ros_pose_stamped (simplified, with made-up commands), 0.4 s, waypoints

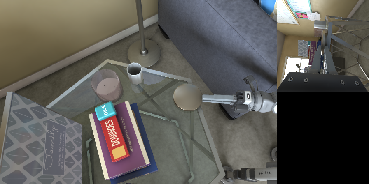R 428 -196 607, 100 7 0, 0 0 -100, 9. Camera 555 101 1292, 15 -38 -91, -98 -17 -9
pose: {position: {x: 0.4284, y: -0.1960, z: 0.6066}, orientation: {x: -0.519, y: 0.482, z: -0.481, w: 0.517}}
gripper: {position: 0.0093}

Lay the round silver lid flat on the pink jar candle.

pose: {position: {x: 0.5480, y: -0.2021, z: 0.6951}, orientation: {x: -0.515, y: 0.486, z: -0.486, w: 0.512}}
gripper: {position: 0.0000}
